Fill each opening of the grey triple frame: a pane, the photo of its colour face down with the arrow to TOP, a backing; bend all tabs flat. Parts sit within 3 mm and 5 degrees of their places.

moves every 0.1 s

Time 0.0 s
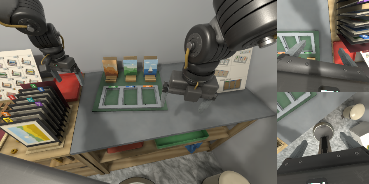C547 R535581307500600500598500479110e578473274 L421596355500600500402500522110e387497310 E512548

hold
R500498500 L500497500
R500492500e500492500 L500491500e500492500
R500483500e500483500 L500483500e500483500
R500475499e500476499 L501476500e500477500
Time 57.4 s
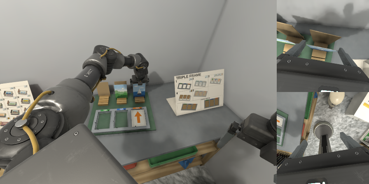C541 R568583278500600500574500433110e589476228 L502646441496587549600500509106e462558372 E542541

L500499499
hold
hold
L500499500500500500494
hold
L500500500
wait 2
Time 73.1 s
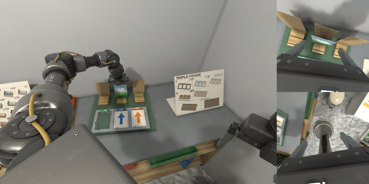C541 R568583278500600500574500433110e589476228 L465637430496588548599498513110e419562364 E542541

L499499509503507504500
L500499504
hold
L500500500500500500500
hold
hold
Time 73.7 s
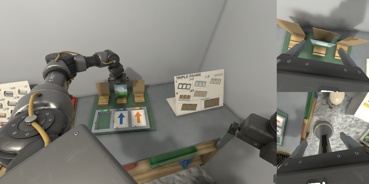C541 R568583278500600500574500433110e589476228 L465637432496587550600500509110e419562365 E542541

L500507504
L499514508
L499517510
L499515509
L499513508
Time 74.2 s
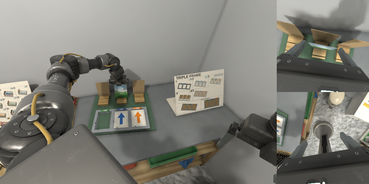C541 R568583278500600500574500433110e589476228 L465644436495587549600500509110e421564365 E542541

L500510505
L500505503
hold
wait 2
L500500499500500500484
hold
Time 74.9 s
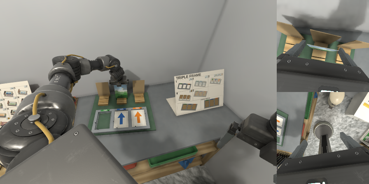C541 R568583278500600500574500433110e589476228 L465646437496587550600500509110e423565366 E542541

hold
hold
hold
L500499500500500500494
hold
L500500500
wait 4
L500497500
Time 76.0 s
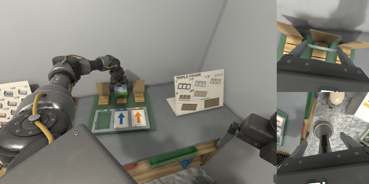C541 R568583278500600500574500433110e589476228 L465646437496587549600500509099e423565366 E542541

L500492501
L500486501
L500481501
L500482498506500501500
L501488492516500502500
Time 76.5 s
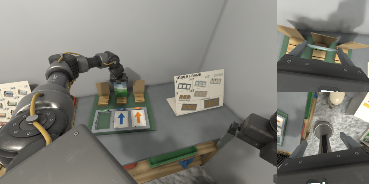C541 R568583278500600500574500433110e589476228 L465639437495584554600500509099e421563365 E542541

L502496486525500503500
L502503483529501502500
L502509483527501502500
L501512486523500502500
L502514487518500501500e498508498
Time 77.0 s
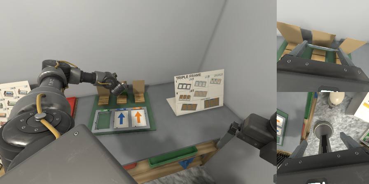C541 R568583278500600500574500433110e589476228 L466642430492554584600500509099e412568361 E542541

L501516480
L502519472501500500500
L502528465494500500500
L502536465491500499500
L502543468491500499500
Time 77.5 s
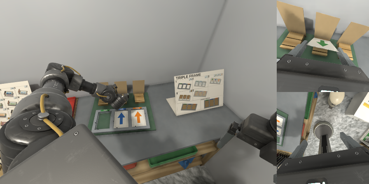C541 R568583278500600500574500433110e589476229 L467654415493554584600500509100e413572361 E542541

L502547474491500499500
L502548482491500500500
L501543488492500500500
L500533493494500500500
L500521496
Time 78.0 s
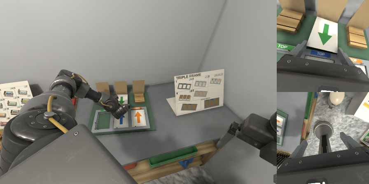C541 R568583278500600500574500433110e589476228 L467673408493563577600500509099e419581360 E542541

L500510498e505502502
hold
L500500500499500500500
hold
hold
L500500500499500500511
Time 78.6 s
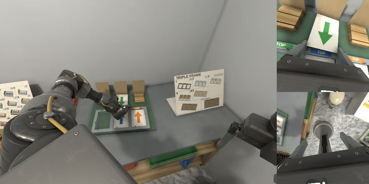C541 R568583278500600500574500433110e589476228 L467675408493564576600500509099e420582361 E542541

hold
hold
hold
L500499500
hold
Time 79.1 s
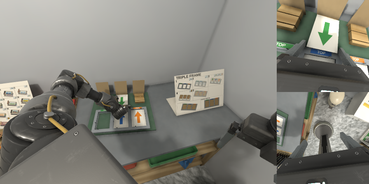C541 R568583278500600500574500433110e589476228 L467675408493565576600500509110e420582361 E542541

hold
L500500500
hold
L500500500495501500500
L500500500487501499500
L500499502477500498500
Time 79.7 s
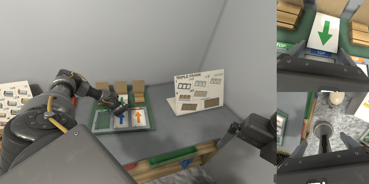C541 R568583278500600500574500433110e589476228 L467675408494573568600500508110e419581361 E542541

L500499501468499497500
L499499501463499497500
L499500500462499497500
L500501500465499497500
L501502500470500497500
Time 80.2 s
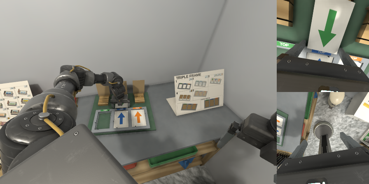C541 R568583278500600500574500433110e589476228 L467675408498599516600501509110e425576364 E542541

L501501500478500498500
L501500500488500499500
L501499499495500499500
hold
hold
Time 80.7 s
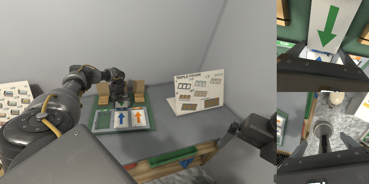C541 R568583278500600500574500433110e589476228 L467675408500600500600500509110e433577367 E542541

hold
hold
L500500500500500500484
L500500500
hold
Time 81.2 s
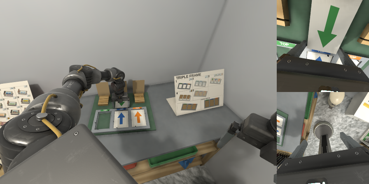C541 R568583278500600500574500433110e589476228 L467676408500600500600500509100e433577367 E542541

hold
hold
hold
L500500500500500501494
hold
hold
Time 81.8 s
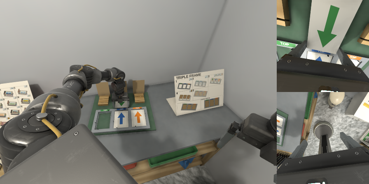C541 R568583278500600500574500433110e589476228 L467675408500600500600500508099e434577367 E542541

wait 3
L500499499
L501493498500499500500
L502487494500497500500
L506483485500491500500
L510484477500483500500
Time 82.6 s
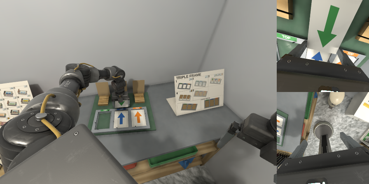C541 R568583278500600500574500433110e589476228 L469671404500600500599500517099e431575366 E542541

L513489475500471499500e489495498
L512494479500461499500
L510497486500454499500
L507499492500451499500
L503500497500449499500
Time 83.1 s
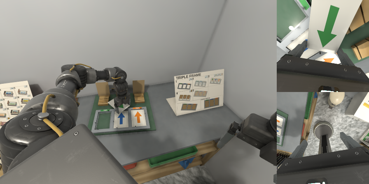C541 R568583278500600500574500433110e589476228 L473668396501600501562499578099e427575365 E542541

L499500501501450499500
L495500505501449499500
L490499506500450499500
L485499507500449498500
L481500508501450498500
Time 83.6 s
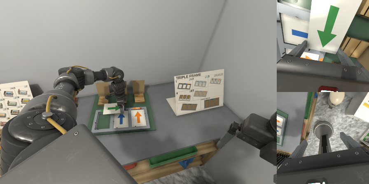C541 R568583278500600500574500433110e589476228 L469668399501600503479498598099e424578364 E542541

L476500507501450498500
L472500504500449498500e480494493
L468500501500449498500
L465500499500450497500
L462501494500451497500
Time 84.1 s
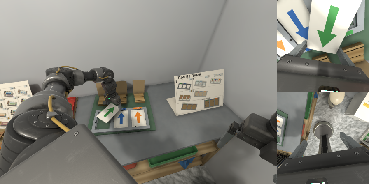C541 R568583278500600500574500433110e589476228 L454669400502600505411500546099e414576360 E542541

L461501491500453497500
L465502488500459498500
L471503487500468498500
L480505488500480499500
L487505490500490499500
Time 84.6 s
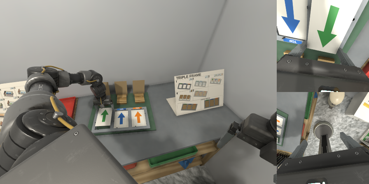C541 R568583278500600500574500433110e589476228 L439670395502600506400503492099e401571353 E542541

L494504493
L496503496500499500500
hold
hold
hold
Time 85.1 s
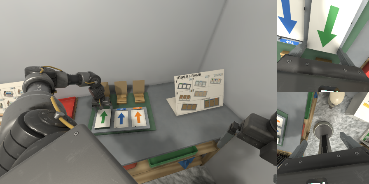C541 R568583278500600500574500433110e589476228 L438671394502600506401503490099e399571352 E542541

L499500501504500498500
L499500502507500497500
L499503501506500497500
L499507499503500499500
L499507497
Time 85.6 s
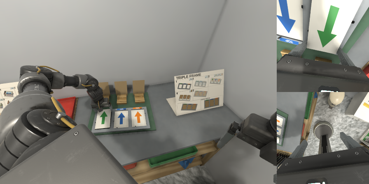C541 R568583278500600500574500433110e589476228 L437673394505599513401506490099e397569351 E542541

L499504496
L499503497499499504500
L499505498498499507500
L500506499497500506500
L500506499497500502500
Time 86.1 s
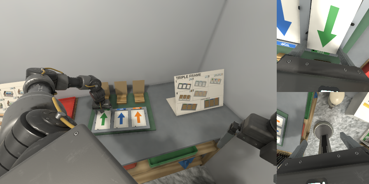C541 R568583278500600500574500433110e589476228 L437676393498599510401500489099e399572352 E542541

hold
L500501499499500500500
hold
hold
hold
L500500499500500500511
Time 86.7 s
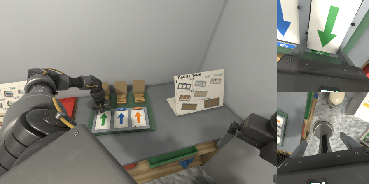C541 R568583278500600500574500433110e589476228 L437676393499600509401500489099e400573352 E542541

hold
hold
hold
hold
hold
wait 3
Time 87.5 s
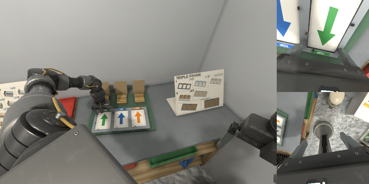C541 R568583278500600500574500433110e589476228 L437676393499600509401500489110e400573352 E542541

hold
L500496500
L500488500
L500481501500504501500
L499479502501512502500
L499480504503524503500
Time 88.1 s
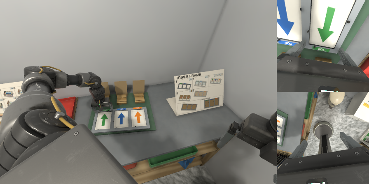C541 R568583278500600500574500433110e589476228 L437670393498600510400499496110e399570352 E542541

L498482506505536505500
L497484508507543507500
L497486508507546509500
L497487508507545510500
L498488509506545511500
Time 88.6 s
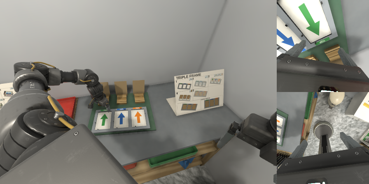C541 R568583278500600500574500433110e589476228 L436662397497598522422484561110e395564350 E542541

L497489509506545513500
L498490509506545514500
L497490509507544515500
L496489510507543516500
L496489512508543518500
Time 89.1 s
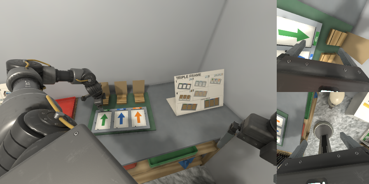C541 R568583278500600500574500433110e589476228 L434657402496593536491464593110e392561348 E542541

L497489514509543520500
L496490517510541521500
L496490519511539523500
L495490523514537525500
L494490528517536527500
